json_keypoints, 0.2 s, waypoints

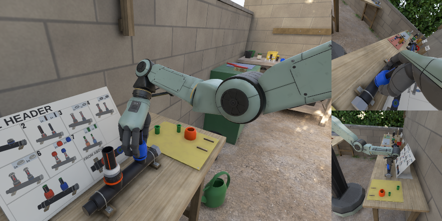R 683 77 109, 0 0 -100, -40 92 0, 51, tips 19 21 149, 30 91 150, 8 91 150, -13 48 79. Base. Camera 287 359 475, 63 -65 -43, -71 -70 2
{"arm": {"points": [682.3, 77.7, 229.3, 696.9, 45.0, 109.5, 668.5, 109.6, 109.2], "thumb": [19.3, 21.1, 149.0], "index": [30.3, 90.7, 150.3], "middle": [8.3, 90.7, 150.0], "ring": [-13.4, 48.2, 79.3]}, "base": [0.0, 0.0, 0.000]}

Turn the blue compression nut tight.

{"arm": {"points": [682.5, 77.7, 229.2, 691.8, 47.0, 109.3, 673.7, 107.6, 109.1], "thumb": [19.3, 22.1, 149.0], "index": [30.3, 84.7, 150.3], "middle": [8.3, 85.7, 150.0], "ring": [-13.4, 48.3, 79.0]}, "base": [-0.1, 0.0, 0.000]}
